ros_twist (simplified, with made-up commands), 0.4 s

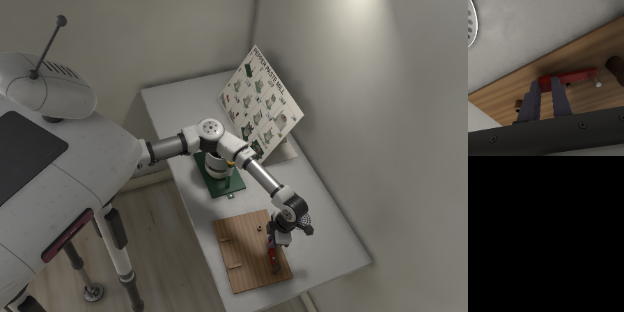R 460 -521 32, -8 12 -99, -83 -55 0, 17. Camera -199 -634 1304, 56 26 -79, 52 -85 9

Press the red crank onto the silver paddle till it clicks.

twist: {linear: {x: 0.006, y: 0.011, z: 0.040}, angular: {x: 0.00, y: 0.00, z: 0.00}}
gripper: {position: 0.000}
